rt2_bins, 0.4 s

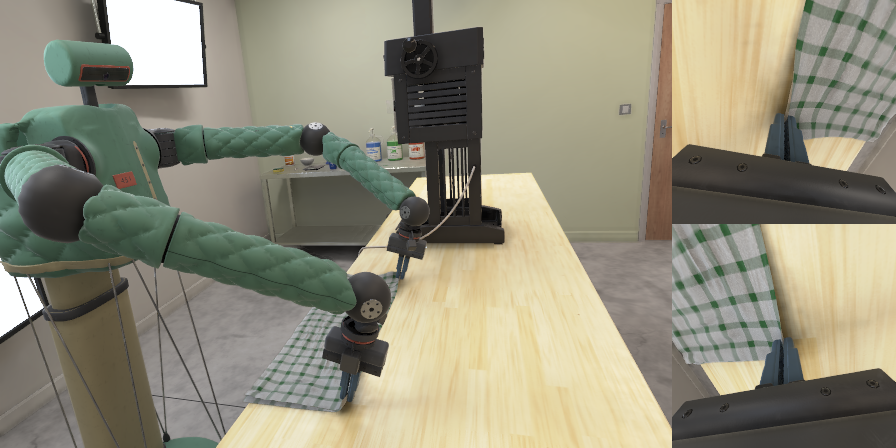R 868 -400 964, -26 1 -97, 97 -5 -26, 3. L 896 190 966, -26 1 -97, -96 4 26, 3. Camera 1092 -1110 1499, -28 93 -26, 96 26 -10

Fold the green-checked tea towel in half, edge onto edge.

0 130 127 128 128 128 128 241 131 128 128 128 128 128 243
